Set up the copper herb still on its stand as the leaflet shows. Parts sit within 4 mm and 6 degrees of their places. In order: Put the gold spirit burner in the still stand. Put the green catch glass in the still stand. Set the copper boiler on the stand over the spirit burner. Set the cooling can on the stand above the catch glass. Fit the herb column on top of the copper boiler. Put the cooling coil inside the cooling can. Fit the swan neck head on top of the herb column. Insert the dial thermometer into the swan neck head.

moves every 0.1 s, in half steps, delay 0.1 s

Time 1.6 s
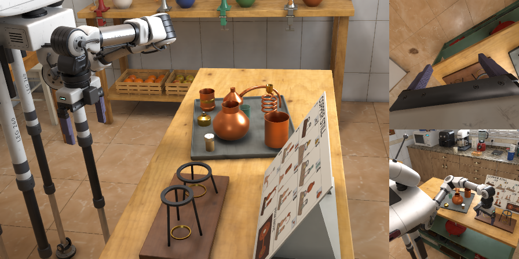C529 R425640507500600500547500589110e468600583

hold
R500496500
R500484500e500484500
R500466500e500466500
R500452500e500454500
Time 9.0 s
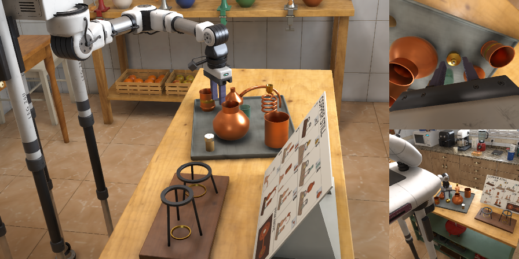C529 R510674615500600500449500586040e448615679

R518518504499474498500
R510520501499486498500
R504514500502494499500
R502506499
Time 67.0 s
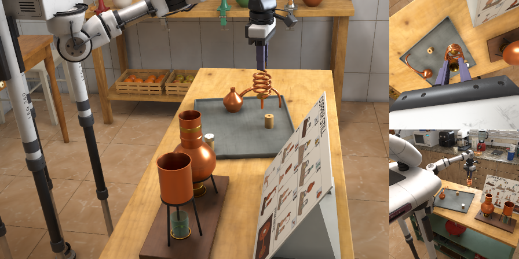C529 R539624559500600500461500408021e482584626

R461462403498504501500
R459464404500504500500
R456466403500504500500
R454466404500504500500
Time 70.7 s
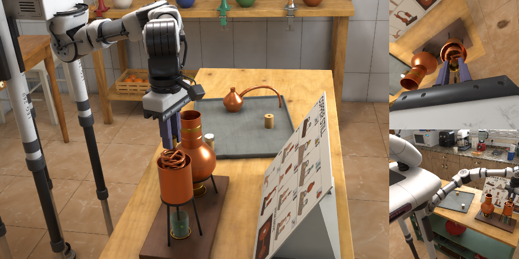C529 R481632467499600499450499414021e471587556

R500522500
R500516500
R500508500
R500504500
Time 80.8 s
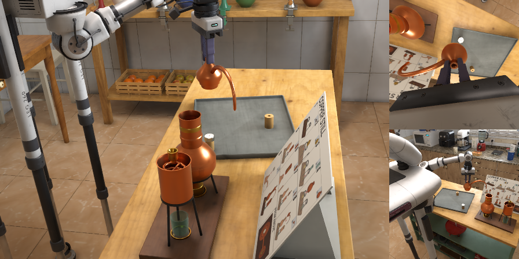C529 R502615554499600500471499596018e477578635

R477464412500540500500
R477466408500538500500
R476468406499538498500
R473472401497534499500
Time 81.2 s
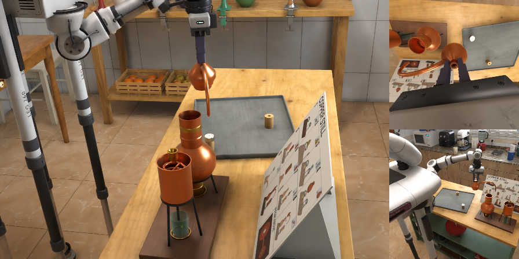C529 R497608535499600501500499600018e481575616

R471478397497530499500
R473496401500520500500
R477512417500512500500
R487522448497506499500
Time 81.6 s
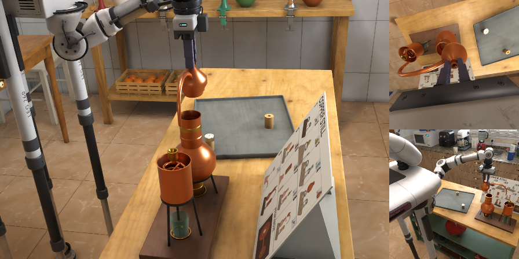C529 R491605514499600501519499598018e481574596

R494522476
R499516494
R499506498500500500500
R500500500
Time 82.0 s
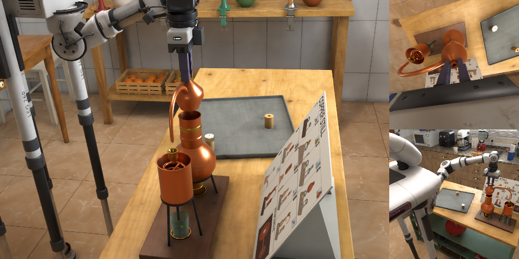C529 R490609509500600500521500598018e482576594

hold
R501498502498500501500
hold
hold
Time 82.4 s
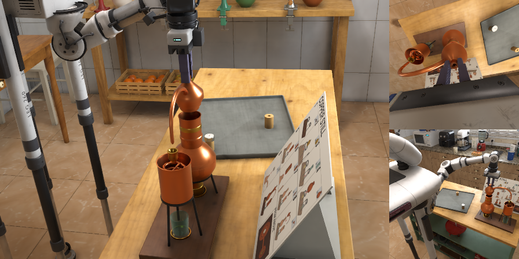C529 R490609509499600500521500598018e482576594

hold
R497512499497500499500
R497526499496500500500
R500528500
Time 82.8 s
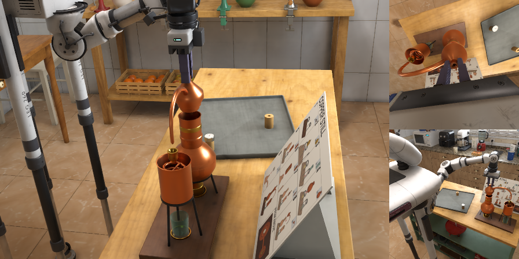C529 R490611509500600499521501598018e482577595

R500522500
R498516501
R498514501
R500508500
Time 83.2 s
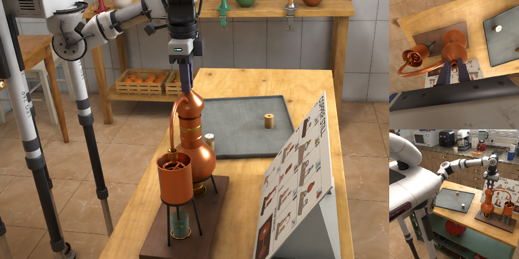C529 R490616509499600499521501598018e483580596

hold
R500500500
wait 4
R500502500500500500512
hold
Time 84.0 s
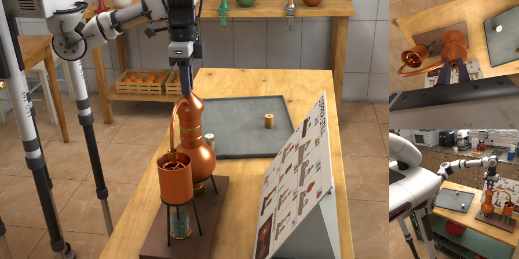C529 R490617509499600499521501598018e483580596

hold
hold
hold
hold
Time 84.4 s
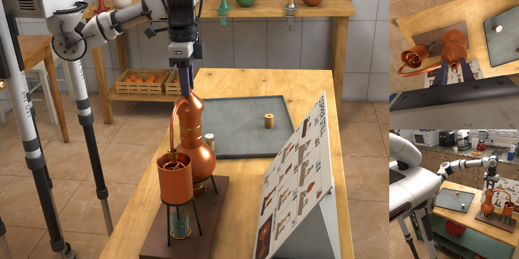C529 R490617509499600499521501598030e483580596

R500488500
R500468500
R502450508
R504444523
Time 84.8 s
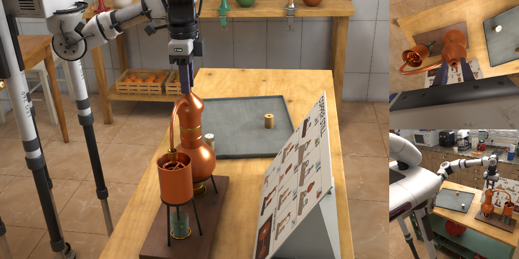C529 R490613509499600499521501598030e482577596

R509462550500500500503
R515490578
R519518597500500500508
R519540601
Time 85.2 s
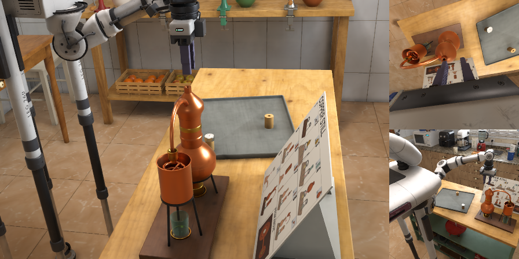C529 R492607521500600499521501598030e482577610

R517558598501500502514
R517568593e492536593
R518574586503500501507e485532590
R515580581e477516583
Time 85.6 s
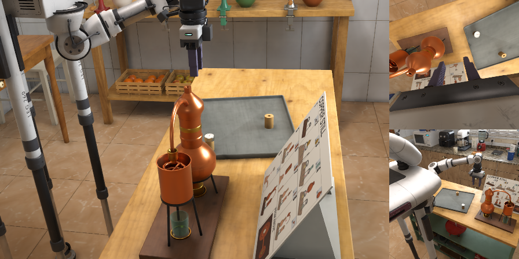C529 R496620542499600499521502598050e481584630

R514586575e476522577
R512592568e478534569
R510598560
R509602554
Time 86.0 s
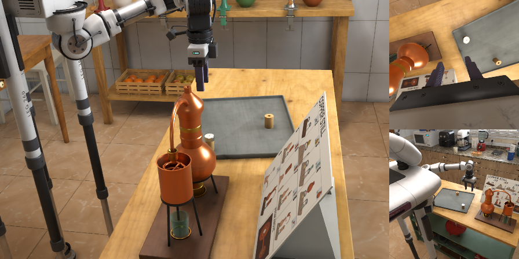C529 R499638557499600499521501598051e477591645

R509606545
R507608537
R505606529
R503600521
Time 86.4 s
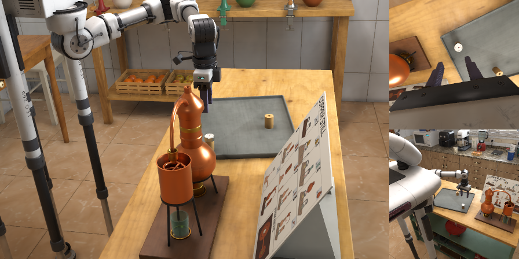C529 R500658565499600499521501598051e474600651

R501584511
R500558504
R501534502
R501516502
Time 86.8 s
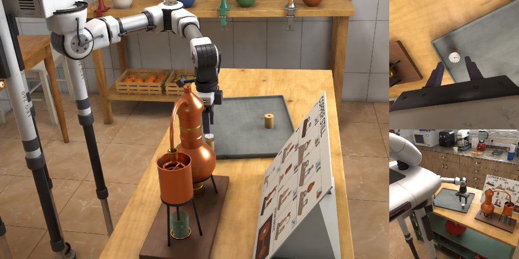C529 R500676568499600499521501598051e474609653

hold
R500500500
hold
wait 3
R500516500
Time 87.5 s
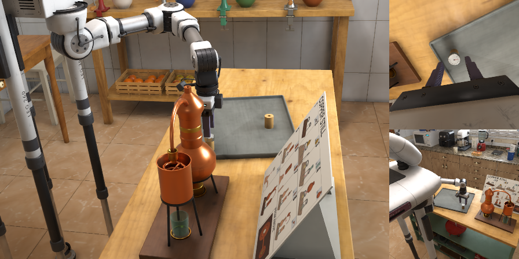C529 R501678568499600499521501598051e474609653

R500532500501500497500
R499534498
R499528498
R500516500
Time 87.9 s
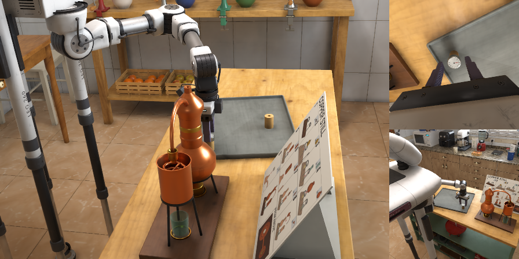C529 R500683568500600500521500598051e474612653

hold
hold
R500500500500500500470
hold
hold
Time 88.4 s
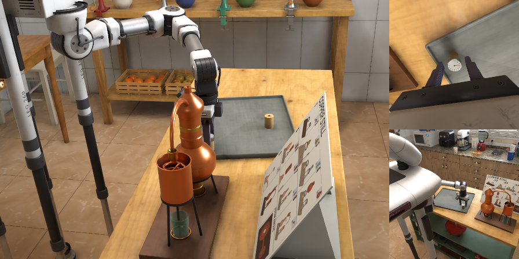C529 R500685568500600500521500598051e474613653

hold
hold
hold
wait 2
R500478500
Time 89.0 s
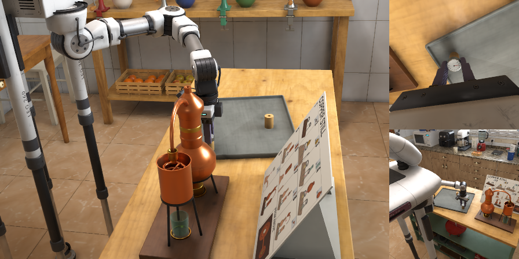C529 R500685568500600500521500598030e474613653

R500454500
R499424498
R498404492e501460497
R497392481501504502500
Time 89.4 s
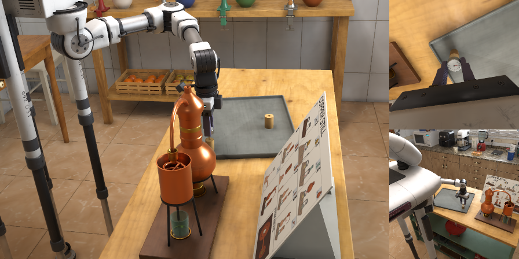C529 R500673568501600499521500598030e474606653

R494392469501506502500
R493394458500508500500
R493398449500508500500
R491402441498510501500
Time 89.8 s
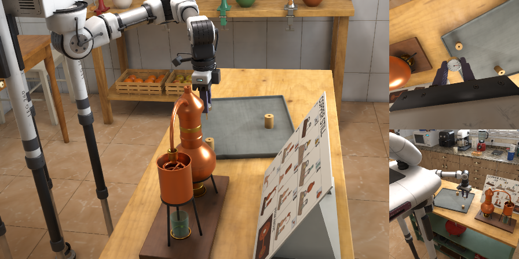C529 R499650561500600500525500597030e477594646

R491404437498510501500
R489408433500510500500
R487410430500510500500
R487412427500510500500
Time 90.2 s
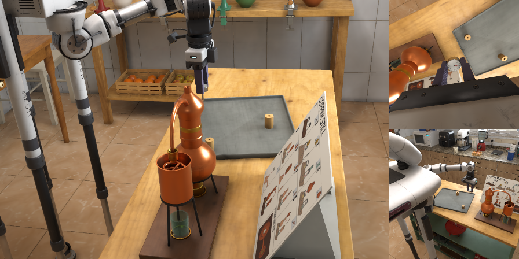C529 R497630548500600500532500595030e480584633

R488414424500510500500
R486418421500512500500
R484422417500510500500
R485426415500510500500
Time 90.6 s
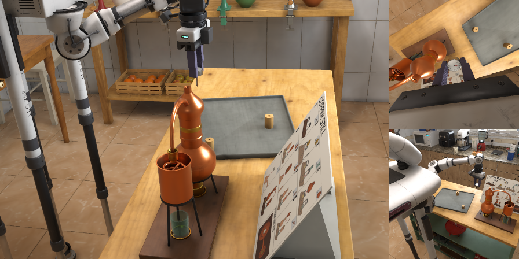C529 R494612531499600500540500592030e482575615

R484432413500508500500
R485450419500506500500
R487470430
R493494454
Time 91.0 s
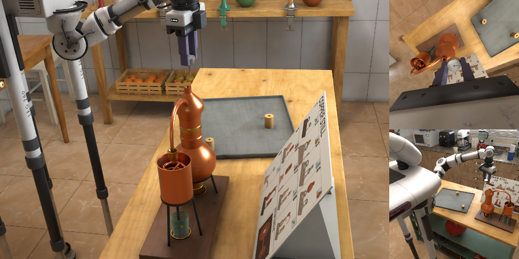C529 R491600514499600500544500590030e479570596

R495510475
R500512491
R501506497
R500502500
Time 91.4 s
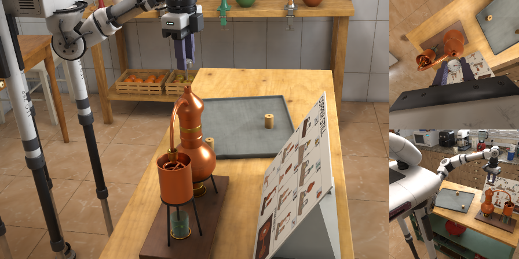C529 R490601509499600500544500590030e479570593

hold
hold
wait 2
R497514499
R497528499501502497500
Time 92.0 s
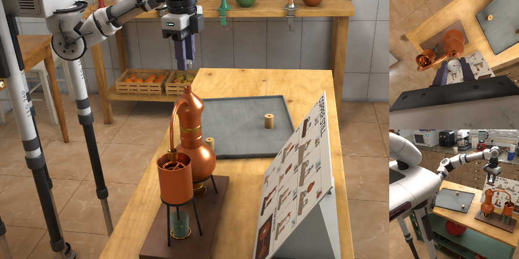C529 R490601509499600500544500590030e480571593

R500538500
R500540500500500500500
R500538500
R500532500
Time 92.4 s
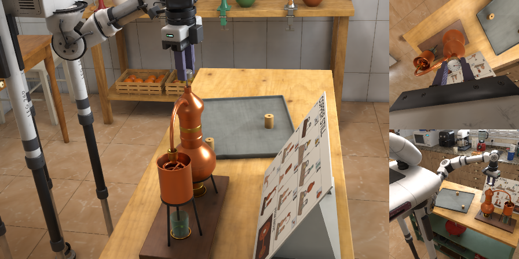C529 R490608509500600500545500589030e481574594

R500524500
R500516500
R500508500
hold
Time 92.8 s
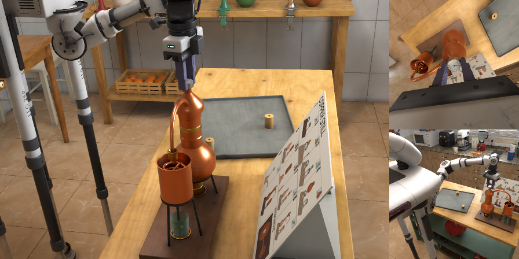C529 R490614509500600500545500589030e482576595

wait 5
R500502500500500500516
hold
hold
hold
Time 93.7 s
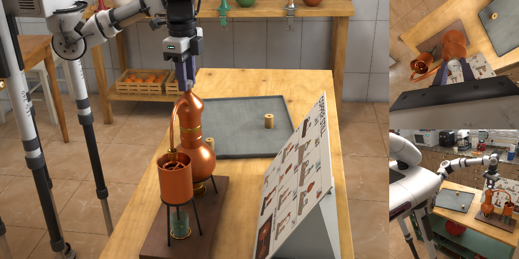C529 R490614509500600500545500589044e482576595

hold
hold
R500488500
R500470500
R491458505
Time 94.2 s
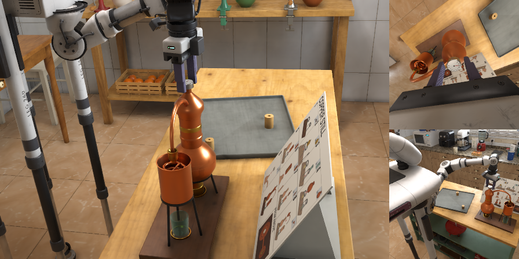C529 R490612509500600500545500589046e482575595

R478458514
R456464528
R433470544
R413478554
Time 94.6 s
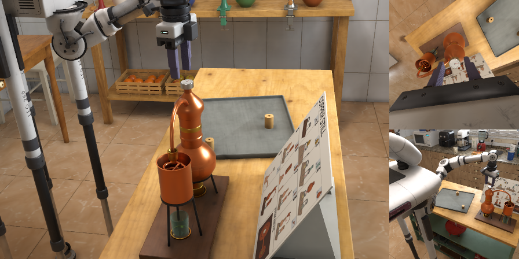C529 R483604513500600500545500589046e480571600

R405486559
R408490557
R417494552
R433498541
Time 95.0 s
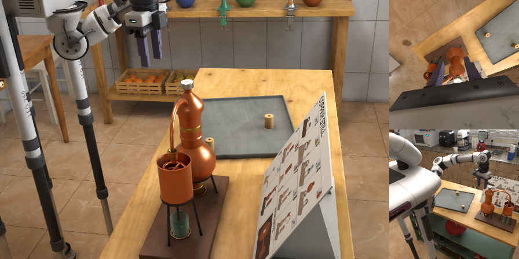C529 R464601525501600500545500589046e478568610

R454500528e492490523
R476500515
R490500508
hold
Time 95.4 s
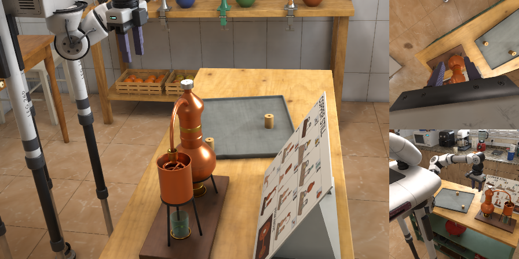C529 R456601530501600500545499589046e477566614

hold
hold
hold
hold
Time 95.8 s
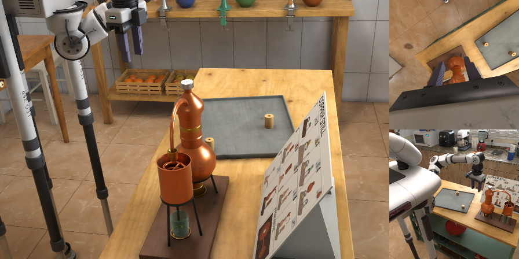C529 R456601530500600501545499589046e477566614

hold
hold
hold
hold
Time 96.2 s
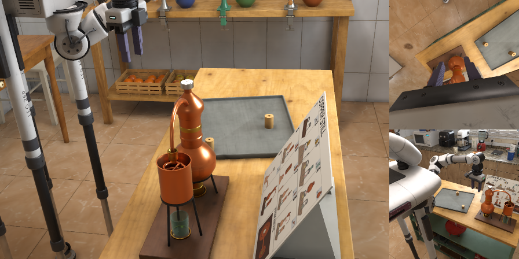C529 R456601530500600501545499589046e477566614

done
